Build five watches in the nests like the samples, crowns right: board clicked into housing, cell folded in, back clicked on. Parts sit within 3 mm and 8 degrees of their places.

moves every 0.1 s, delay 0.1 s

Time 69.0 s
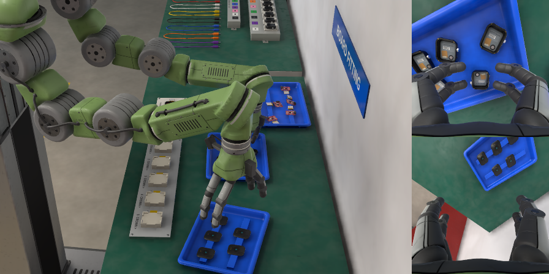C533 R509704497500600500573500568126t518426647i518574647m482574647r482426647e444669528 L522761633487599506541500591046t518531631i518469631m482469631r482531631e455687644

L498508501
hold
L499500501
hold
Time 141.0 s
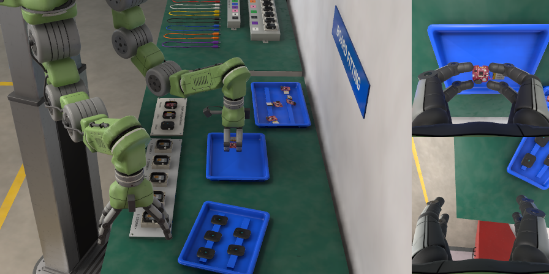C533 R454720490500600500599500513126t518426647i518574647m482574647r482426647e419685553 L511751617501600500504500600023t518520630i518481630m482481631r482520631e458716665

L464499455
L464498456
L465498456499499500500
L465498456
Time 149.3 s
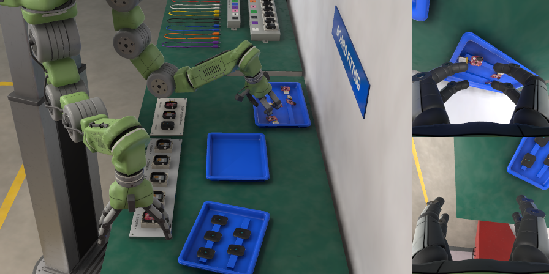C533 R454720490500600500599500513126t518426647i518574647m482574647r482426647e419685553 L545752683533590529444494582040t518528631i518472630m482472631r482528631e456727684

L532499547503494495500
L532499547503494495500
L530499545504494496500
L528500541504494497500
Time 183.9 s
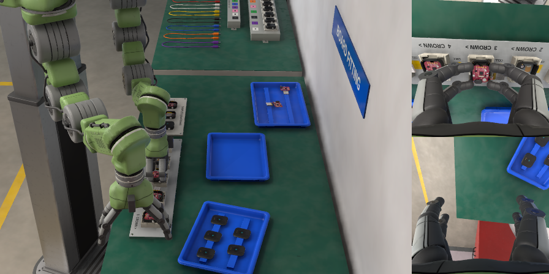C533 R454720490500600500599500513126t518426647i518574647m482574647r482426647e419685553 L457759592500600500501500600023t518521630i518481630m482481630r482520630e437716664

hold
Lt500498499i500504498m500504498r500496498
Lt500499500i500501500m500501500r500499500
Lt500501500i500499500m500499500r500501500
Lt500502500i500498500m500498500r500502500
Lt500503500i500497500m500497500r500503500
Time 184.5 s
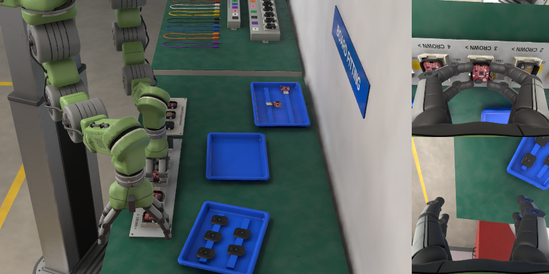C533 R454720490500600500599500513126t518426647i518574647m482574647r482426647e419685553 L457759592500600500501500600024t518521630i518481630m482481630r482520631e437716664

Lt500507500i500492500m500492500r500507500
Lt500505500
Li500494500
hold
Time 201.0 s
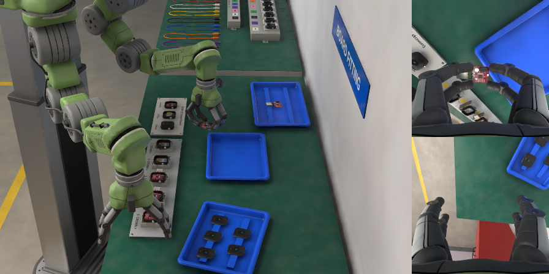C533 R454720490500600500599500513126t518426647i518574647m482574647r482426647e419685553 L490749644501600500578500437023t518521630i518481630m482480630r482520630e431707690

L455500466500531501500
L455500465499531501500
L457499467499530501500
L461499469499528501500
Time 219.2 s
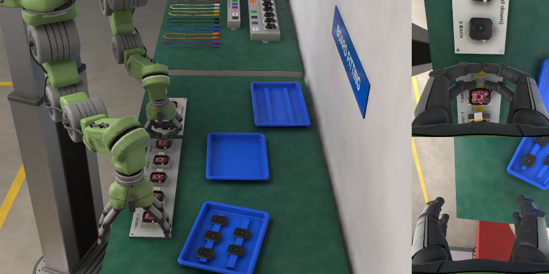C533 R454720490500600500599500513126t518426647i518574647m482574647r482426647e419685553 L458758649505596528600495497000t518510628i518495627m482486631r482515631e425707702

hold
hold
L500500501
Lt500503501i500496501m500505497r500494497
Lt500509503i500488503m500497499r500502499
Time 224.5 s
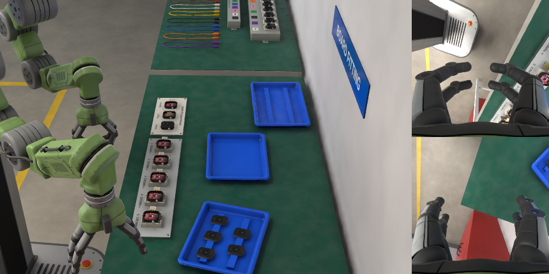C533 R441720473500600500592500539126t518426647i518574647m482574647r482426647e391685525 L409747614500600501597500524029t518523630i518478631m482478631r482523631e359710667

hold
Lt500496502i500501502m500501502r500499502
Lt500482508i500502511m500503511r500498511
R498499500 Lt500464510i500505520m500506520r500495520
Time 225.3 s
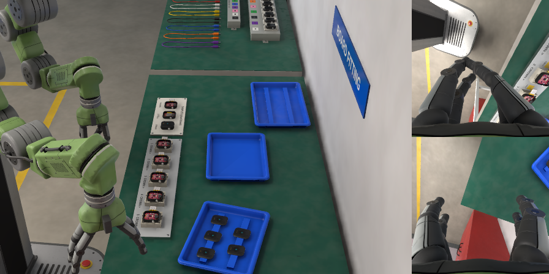C533 R441720473500600500592500540126t518426647i518574647m482574647r482426647e391685525 L409747614500600501597500524000t518478644i518470657m482485655r482515656e359710666

Lt499491493i500514499m500503499r500495499
Lt496497496i500527491m500511490r500491492
Lt488511501i500527475m500506477r500495475
Lt484522503i500521458m500500461r500499460
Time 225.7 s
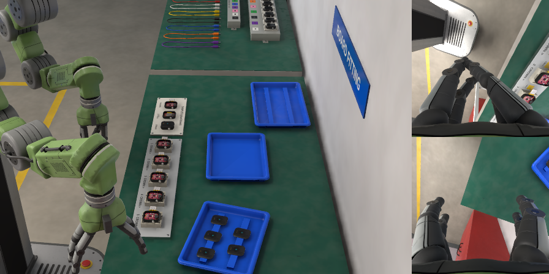C533 R441720473500600500592500540126t518426647i518574647m482574647r482426647e391685525 L409747614500600501597500524000t516479644i518472656m482494651r482506652e359710666

Lt488519502i500514460m500495461r500504460
Lt496510500m500495477r500505474
Lt497506499i500496488m500496490
Lt497504500m500498496r500503497
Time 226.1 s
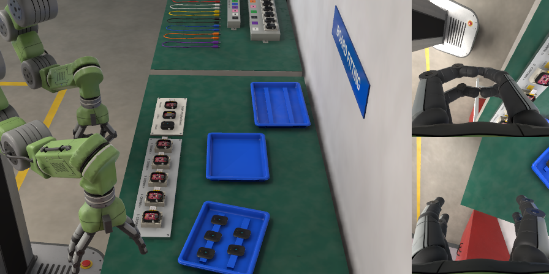C533 R441720473500600500592500540126t518426647i518574647m482574647r482426647e391685525 L409747614500600501597500524000t503497645i518489614m482490611r482509611e359710666

Lt498503501i500499496m500499497r500502498
R500500505500499500500 L502500502500501500500i500500498
R502502511500497500500 L508500505500503499500t500500501
R506504521500495500500e498500514 L518500509500506499500t500499500i500501499e501501499
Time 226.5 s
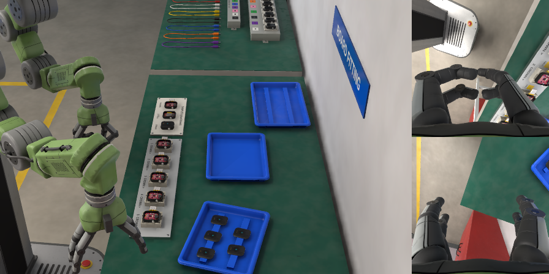C533 R442720475500600500591500541126t518426647i518574647m482574647r482426647e391685525 L410747615500600501597500523000t500501646i518488609m482489608r482511608e359710666

R509507532500492500500 L528500513500508499500t500499500
R512509542499489501500 L537500516500511498500t500499500i500501499
R514512549500486501500 L544500520500514497500
R516512553500485500500 L548500522500515497500
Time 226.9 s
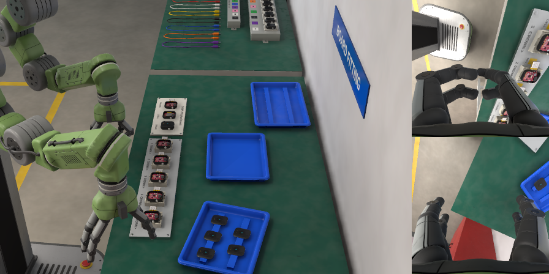C533 R446724490499600499585501553126t518426647i518574647m482574647r482426647e390687534 L424748620502600500600498508000t500500647i518488608m482489608r482512608e362710663

R516513553500485500500 L550501522500515497500
R516513553500485501500 L548500521500515497500
R515513554500486501500 L544500519500514497500
R513513554500486500500 L537500517500511497500
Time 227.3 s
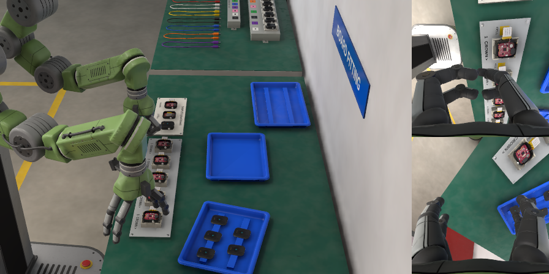C533 R453730513499600498570502571126t518426647i518574647m482574647r482426647e389693545 L445748630504600499599496486000t500500647i518489608m482489608r482512608e372708658

R510513554500485500500 L529499514500509497500
R506512555500485501500 L521499510499507498500
R502512556501486501500 L513499506499504498500
R498512556501486500500 L506499503500502499500
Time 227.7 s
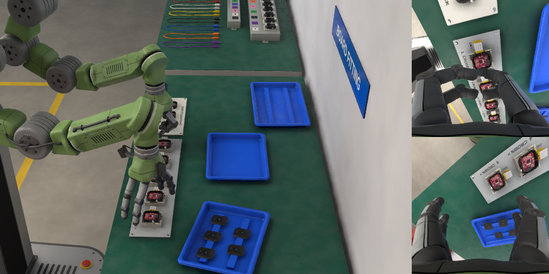C533 R457736537498600497553504585126t518426647i518574647m482574647r482426647e387698555 L457748635506600498596494474000t500500647i518489608m482489608r482512608e381707656

R494512555500486500500
R491512555500487500500
R491512555500487500500 L499500500
R491512555500487500500
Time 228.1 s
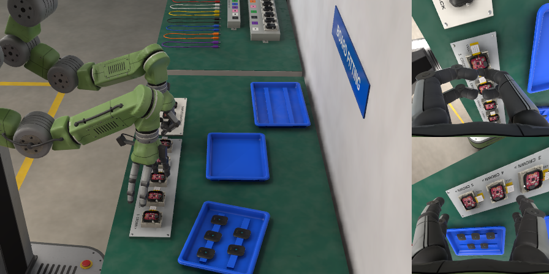C533 R454742562499600495534505594126t518426647i518574647m482574647r482426647e382703563 L458748636506600498596493473000t500500647i518489608m482489608r482512608e383707656

R491512554501487500500
R491511553501487500500
R492510549500488500500
R493509542500489500500
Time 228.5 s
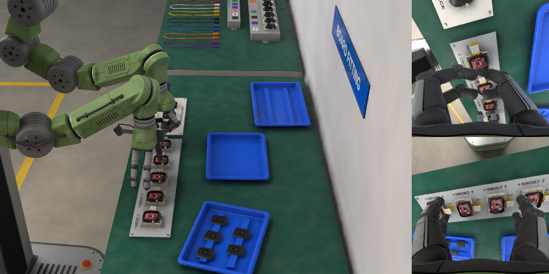C533 R451747585500600495515505599126t518426647i518574647m482574647r482426647e380707569 L458749636506600498596493473000t500500647i518489608m482489608r482512608e383707656

R494507534501492500500
R496504524501494500500 L499499500
R497503515501496500500
R498501508501498500500
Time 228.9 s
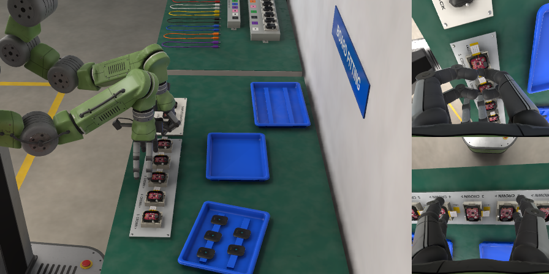C533 R448750599500600494503506600126t518426647i518574647m482574647r482426647e380709574 L458748636507600498596493473000t500500647i518489608m482489608r482512608e383707656

hold
R499499500500500500500
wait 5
R499500499 L499499499
L499499498
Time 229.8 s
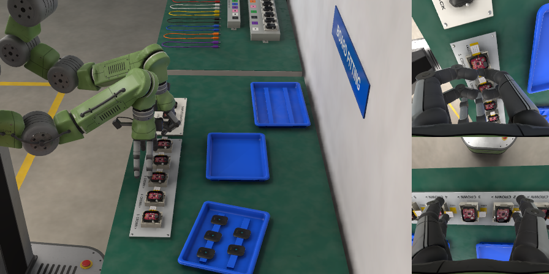C533 R448750600500600495502505600126t518426647i518574647m482574647r482426647e380710575 L458748636507600498596493473000t500500647i518489608m482489608r482512608e383707656

hold
hold
hold
L499506500
L499512500
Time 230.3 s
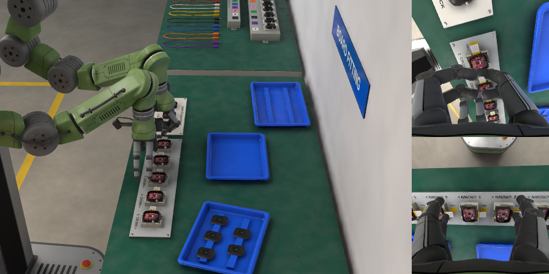C533 R448750600500600495502505600126t518426647i518574647m482574647r482426647e380710575 L458748635507600498596493473000t500500647i518489608m482489608r482512608e383707656

L499514500
R499499499 L498514500500501499500
L498512500
L498510500
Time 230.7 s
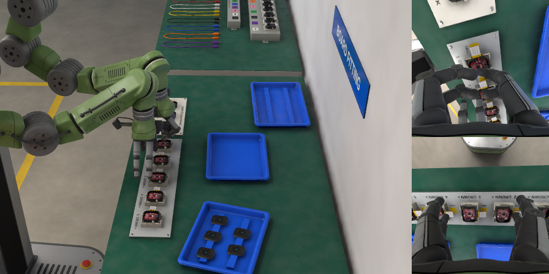C533 R448750600500600495502505600126t518426647i518574647m482574647r482426647e380710574 L458754635507600498596493472000t500500647i518489608m482489608r482512608e382711657

L499508500
L497511500
L497514501
L496516501t500503502
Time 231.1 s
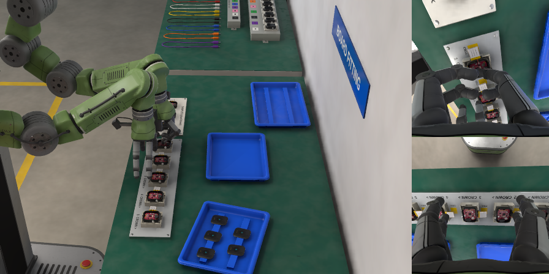C533 R448750600500600495502505600126t518426647i518574647m482574647r482426647e380710574 L459756635509600498596491472000t500498645i518489608m482489608r482512608e381712657

L495515501
Lt500505503
Lt500506504
hold
Lt500507505
L495507501t500508505
R500500500 L495500501t500509506
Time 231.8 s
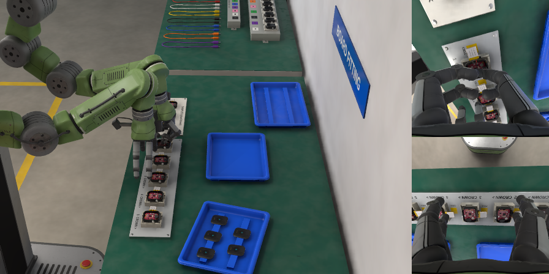C533 R448750600500600495502505600126t518426647i518574647m482574647r482426647e380710574 L459757635509600498596491472000t500495644i518489608m482489608r482512608e381712657

R500500499e499496499 L497495501500500502500t500510505e499501500
R499499500e499495499 L500492502499501502500t500509504
R499499504e500497501 L505491506497502502500t500504502e504497500
R499500509 L508493512494503504500t500497498
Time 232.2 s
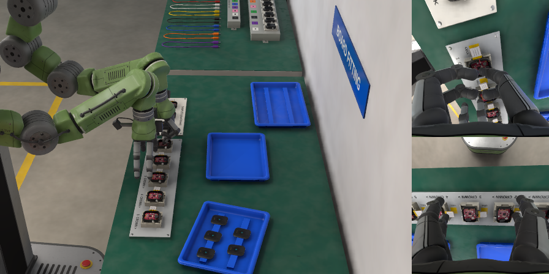C533 R448750600500600495502505600126t518426647i518574647m482574647r482426647e380709574 L458755636506600497596493471001t500505650i518489608m482489608r482512608e382711657

R499500515 L511496518493504506500t500494497
R500500520 L513500522492505506500
R500501522 L511505521491505506500
R500502521 L507509517492505506500
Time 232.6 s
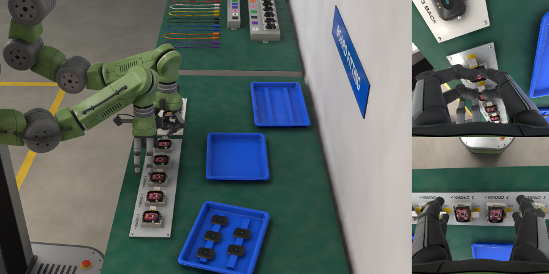C533 R448751606500600494502506600126t518426647i518574647m482574647r482426647e381708577 L463753643498599487594497466000t500501647i518489608m482489608r482512608e389709659

R499504518 L502511511496503503500
R499505515 L498512506
R499505509 L495510503
R499506503 L493507501500500500500
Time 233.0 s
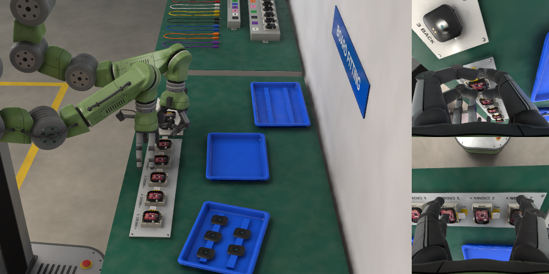C533 R449752614500600494502506600126t518426647i518574647m482574647r482426647e384709581 L465758648492597479593500462000t500500647i518489608m482489608r482512608e393708661

R499505500 L492504501
R499504500 L491502500
R499503499 L492500498
R499503499 L493499497
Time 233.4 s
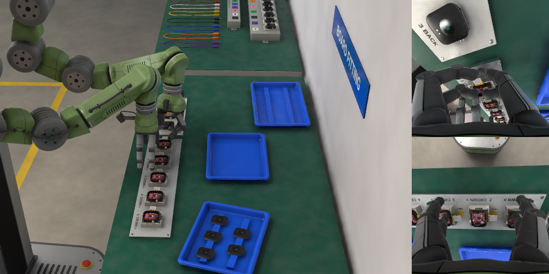C533 R448755616500600495502505600126t518426647i518574647m482574647r482426647e384710581 L461761649492597479593500462000t500500647i518489608m482489608r482512608e390710662

L495496497
L497494497
L499492498
L500491498
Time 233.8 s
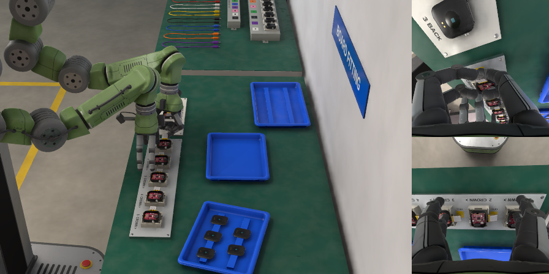C533 R449755616501600496502504600126t518426647i518574647m482574646r482426647e384711581 L459759648492597479593500462000t500500647i518489608m482489608r482512608e388710661

L499491496
L499491494
L499492492
R498501499m500499501 L499494490
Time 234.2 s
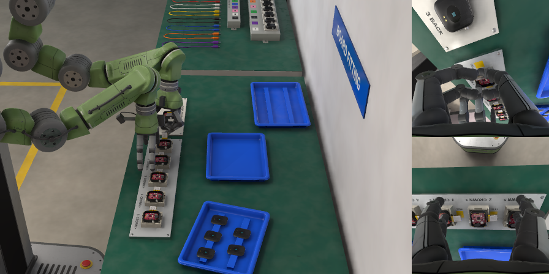C533 R449755616501600496502504600126t518426647i518574647m482575646r482426647e384711581 L460755646492597479593500462000t500500647i518489608m482489608r482512608e389708661

R498499499 L499496490
R499497499 L499498490
R499494496 L499499490
R499492492m500499500 L499500491
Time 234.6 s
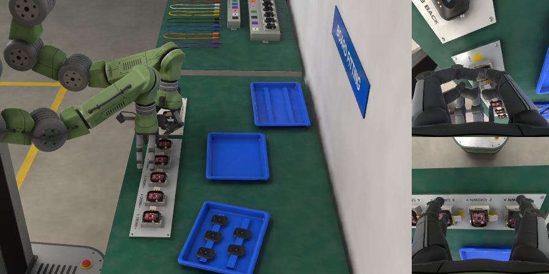C533 R448755615500600495502505600126t518426647i518574647m482574647r482426647e384711581 L459754642492597479593500462000t500500647i518489608m482489608r482512608e389708660

R498492487 L498501491
R498492484m500500499 L498502490
R498495482 L499503491
R499497483 L499503493
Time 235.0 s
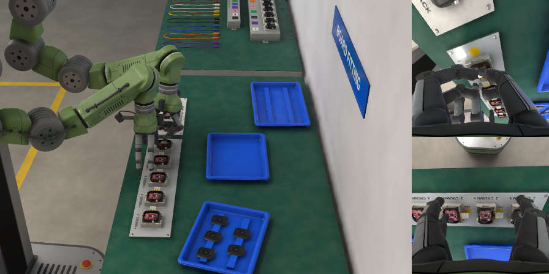C533 R448751610500600495502505600126t518426647i518574647m482573647r482426647e382709579 L459755638492597479593500462000t500500647i518489608m482489608r482512608e389709659

R499498484m500501500 L499502496
R499499485
R499499487 L498497499502499498500
R499499490 L498493498504497496500
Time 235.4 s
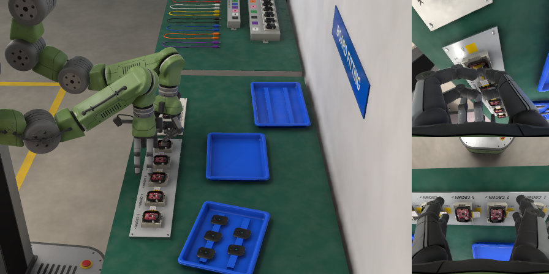C533 R448750603500600495502505600126t518426647i518574647m482574646r482426647e381709576 L460755636492597479593500462000t500499646i518489608m482489608r482512608e390709658

R499499494 L497489497506496495500
R498499496 L497486496508495494500
R498499497 L497487495509495494500
R499499498 L497490495508496494500
